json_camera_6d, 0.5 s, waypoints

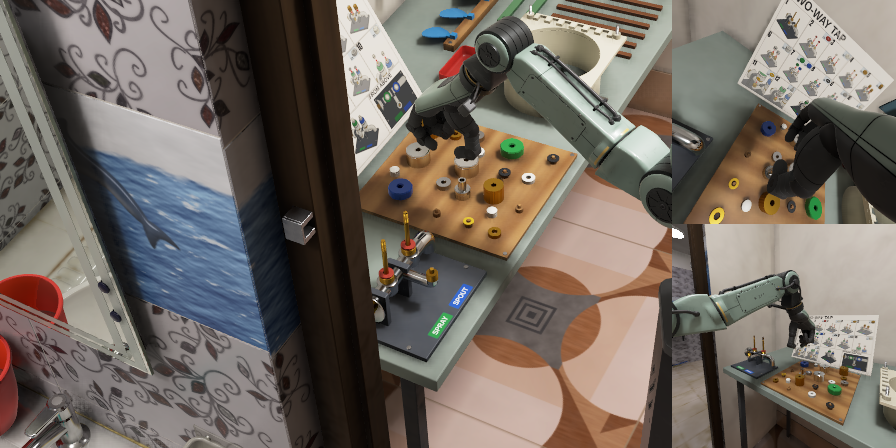R 188 -121 1897, 18 76 63, -77 -29 57, 22, tips 23 27 129, 23 83 130, 8 53 90, -13 48 80. Camera 1347, -10 -72 -68
{"arm": {"position": [0.188, -0.121, 1.897], "rotation": [-0.609, 0.585, -0.536, -0.773, -0.287, 0.566], "gripper": 0.022, "thumb": [0.023, 0.027, 0.129], "index": [0.023, 0.083, 0.130], "middle": [0.008, 0.053, 0.090], "ring": [-0.013, 0.048, 0.080]}}

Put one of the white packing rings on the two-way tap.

{"arm": {"position": [0.244, -0.163, 2.002], "rotation": [-0.612, 0.590, -0.527, -0.770, -0.292, 0.568], "gripper": 0.012, "thumb": [0.022, 0.035, 0.127], "index": [0.023, 0.076, 0.129], "middle": [0.008, 0.052, 0.089], "ring": [-0.013, 0.048, 0.078]}}
